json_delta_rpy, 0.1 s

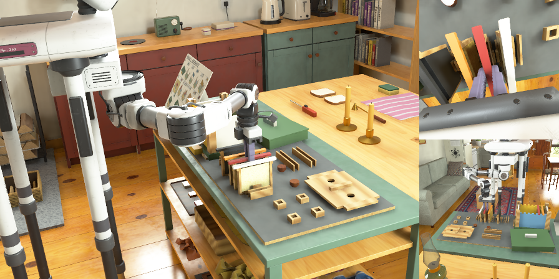R 618 -56 119, 1 0 -100, 14 -99 0, 13. Base. Camera 236 -1453 807, 16 91 -39, 98 -21 -7

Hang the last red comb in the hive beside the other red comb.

{"arm": {"position": {"x": 0.0, "y": 0.0, "z": 4.0}, "grip": 0.06}}
